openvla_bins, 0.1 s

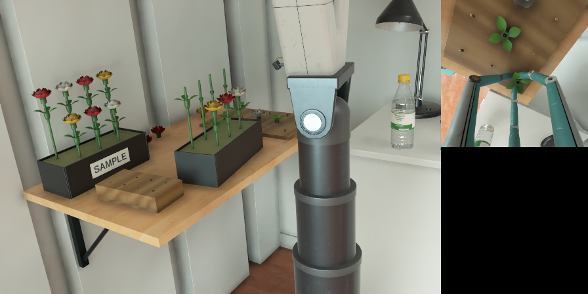R 273 -102 1552, 10 93 35, 61 -33 72, 15, tips 0 -13 199, 12 6 200, -14 8 200. Base. Camera 498, -10 -93 -35

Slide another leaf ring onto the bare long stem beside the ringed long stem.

128 128 128 128 128 128 19 128 129 128 128 128 128 128 128 128 128 128 128
